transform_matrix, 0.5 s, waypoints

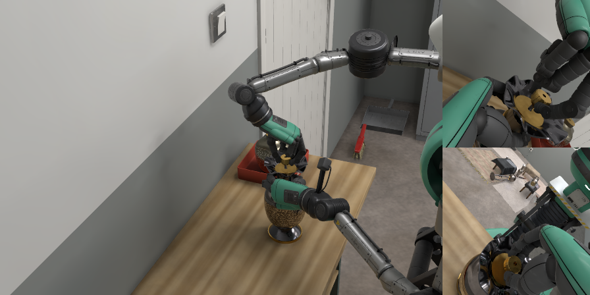R 474 -48 246, -1 -1 -100, -95 -30 1, 19, tips 16 29 124, 24 64 125, 6 62 125, -10 43 55, -22 42 51. L 475 -45 189, 34 -89 -31, -94 -35 -2, 39, tips 15 -19 124, 23 -71 125, 7 -74 125, -10 -43 56, -22 -42 51. Base. Camera 37 1178 1094, 38 -76 -53, -90 -42 -5
right matrix: 0.305 -0.952 -0.008 0.474 -0.952 -0.305 -0.011 -0.048 0.008 0.011 -1.000 0.246; gripper: 0.019; thumb: 0.016 0.029 0.124; index: 0.024 0.064 0.125; middle: 0.006 0.062 0.125; ring: -0.010 0.043 0.055; little: -0.022 0.042 0.051
left matrix: 0.092 -0.937 0.338 0.475 -0.294 -0.350 -0.889 -0.045 0.951 -0.018 -0.308 0.189; gripper: 0.039; thumb: 0.015 -0.019 0.124; index: 0.023 -0.071 0.125; middle: 0.007 -0.074 0.125; ring: -0.010 -0.043 0.056; little: -0.022 -0.042 0.051
base: 0.000 0.000 0.000

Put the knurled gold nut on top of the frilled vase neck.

right matrix: 0.305 -0.952 -0.008 0.475 -0.952 -0.305 -0.011 -0.047 0.008 0.011 -1.000 0.235; gripper: 0.005; thumb: 0.016 0.043 0.120; index: 0.023 0.056 0.123; middle: 0.006 0.057 0.123; ring: -0.010 0.044 0.055; little: -0.021 0.040 0.052
left matrix: 0.106 -0.939 0.326 0.475 -0.298 -0.343 -0.891 -0.045 0.949 -0.003 -0.316 0.183; gripper: 0.025; thumb: 0.013 -0.048 0.116; index: 0.023 -0.058 0.122; middle: 0.007 -0.059 0.121; ring: -0.011 -0.043 0.056; little: -0.021 -0.041 0.051
